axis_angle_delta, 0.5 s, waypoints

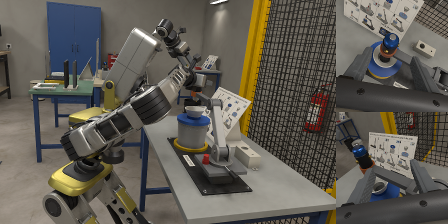R 317 250 379, 23 95 -21, 97 -23 -1, 60. L 212 357 440, 42 56 -72, 80 -60 1, 65. Base. Camera 553 -816 538, -33 91 -27, 93 36 8

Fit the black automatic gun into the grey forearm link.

done
